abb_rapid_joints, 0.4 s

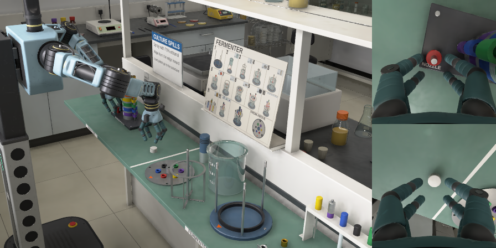R joints 75 68 -100 108 -104 69 -77, 420 -307 67, 0 0 -100, 50 -87 0, 36, tips 19 -26 131, 19 26 131, -19 26 131, -19 -26 131. L joints 83 40 -119 111 -125 62 8, 433 153 36, 24 5 -97, 22 -98 0, 35, tips 19 26 131, 19 -26 132, -19 -26 131, -19 26 131. Torso joints 757. Base. Camera -371 -1920 925, 47 79 -41, 86 -51 0
T_ROB_R: MoveAbsJ [74.5,67.7,-100.3,107.8,-104.1,68.5,-76.6], vmax, fine, tool0;
T_ROB_R: g_MoveTo 36.4;
T_ROB_R: Set_thumb [18.5,-26.5,131.0];
T_ROB_R: Set_index [18.6,26.1,130.8];
T_ROB_R: Set_middle [-18.6,25.6,130.9];
T_ROB_R: Set_ring [-18.6,-25.6,131.1];
T_ROB_L: MoveAbsJ [83.3,39.8,-119.2,110.9,-124.9,62.0,7.9], vmax, fine, tool0;
T_ROB_L: g_MoveTo 35.4;
T_ROB_L: Set_thumb [18.7,25.8,131.0];
T_ROB_L: Set_index [18.6,-25.8,131.5];
T_ROB_L: Set_middle [-18.6,-25.7,130.8];
T_ROB_L: Set_ring [-18.6,26.2,131.3];
Set_torso [756.5];
Set_base [0.0,0.0,0.0];

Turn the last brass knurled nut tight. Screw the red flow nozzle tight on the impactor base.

T_ROB_R: Set_thumb [18.5,-26.8,130.6];
T_ROB_R: Set_index [18.6,26.0,130.8];
T_ROB_R: Set_middle [-18.6,25.7,131.0];
T_ROB_R: Set_ring [-18.6,-25.8,131.2];
T_ROB_L: MoveAbsJ [83.9,40.6,-120.0,111.5,-125.0,60.4,3.2], vmax, fine, tool0;
T_ROB_L: g_MoveTo 5.5;
T_ROB_L: Set_thumb [18.7,16.0,131.1];
T_ROB_L: Set_index [18.6,-15.0,130.6];
T_ROB_L: Set_middle [-18.6,-17.1,130.9];
T_ROB_L: Set_ring [-18.6,15.9,130.4];
Set_base [0.1,-0.2,0.0];
